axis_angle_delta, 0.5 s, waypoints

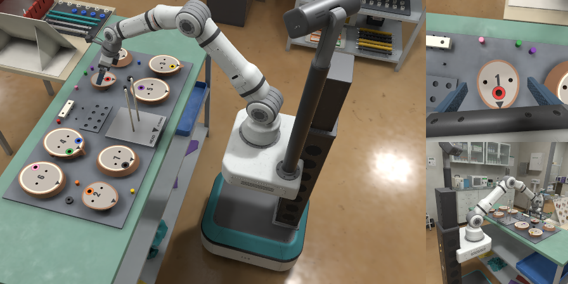R 758 -76 89, 39 9 -92, 22 -98 0, 110. Base. Camera 4 1051 1293, 14 -59 -79, -96 -26 3

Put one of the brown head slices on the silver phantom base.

position: 0.4 0.0 -4.4; rotation: -0.13 -0.99 0.07 0.4
base: 0.0 0.0 0.0
